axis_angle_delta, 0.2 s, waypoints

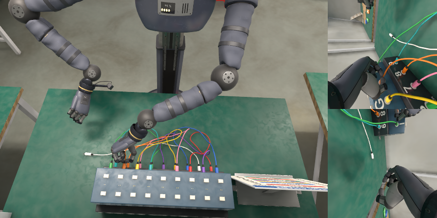R 367 -431 909, 17 -67 -72, 97 24 0, 10, tips 18 30 106, 18 64 107, 6 44 74, -10 40 66, -21 39 60. L 582 -185 926, 69 4 -72, 3 100 9, 0, tips 18 -36 107, 19 -53 109, 7 -45 63, -11 -43 56, -22 -42 51. Base. Camera 791 -37 1760, -49 1 -87, -2 100 2

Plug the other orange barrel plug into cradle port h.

right position: 0.0 0.0 0.0; gripper: 1.0; thumb: 0.0 0.0 0.0; index: 0.0 0.0 0.0; middle: 0.0 0.0 0.0; ring: 0.0 0.0 0.0; little: 0.0 0.0 0.0
left position: 0.0 0.0 0.0; rotation: 0.14 -0.19 0.97 0.1; thumb: 0.0 0.5 -0.1; index: -0.1 -1.0 -0.1; middle: 0.0 0.2 0.7; ring: 0.1 0.4 0.7; little: 0.1 0.3 0.6
base: 0.0 0.0 0.0
